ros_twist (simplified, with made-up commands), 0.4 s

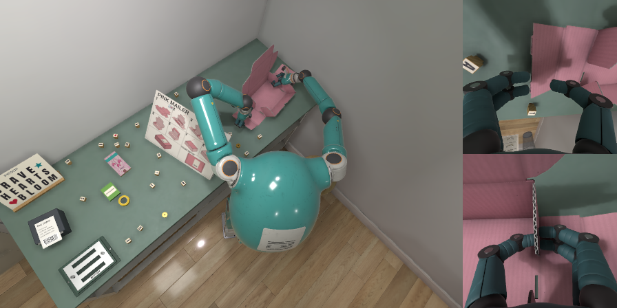R 762 -132 823, 43 52 -74, 77 -64 -1, 0, tips 0 -10 129, 12 5 129, -12 5 131. L 451 85 866, 18 -16 -97, 74 -62 25, 28, tips 0 23 130, 12 -22 131, -12 -23 131. Base. Camera -311 359 2133, 40 -14 -91, -6 -99 12

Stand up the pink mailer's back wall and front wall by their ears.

right_twist: {linear: {x: 0.004, y: 0.003, z: 0.037}, angular: {x: 0.00, y: 0.01, z: -0.05}}
right_gripper: {position: 0.000}
right_thumb: {thumb_x: 0.000, thumb_y: 0.002, thumb_z: -0.003}
right_index: {index_x: 0.000, index_y: 0.000, index_z: 0.000}
right_middle: {middle_x: 0.000, middle_y: 0.003, middle_z: 0.003}
left_twist: {linear: {x: 0.079, y: -0.123, z: 0.101}, angular: {x: 0.25, y: 0.14, z: -0.01}}
left_gripper: {position: 0.028}
left_thumb: {thumb_x: 0.000, thumb_y: 0.000, thumb_z: 0.000}
left_index: {index_x: 0.000, index_y: 0.000, index_z: 0.000}
left_middle: {middle_x: 0.000, middle_y: 0.000, middle_z: 0.000}
cmd_vel: {linear: {x: 0.000, y: 0.000}, angular: {z: 0.000}}
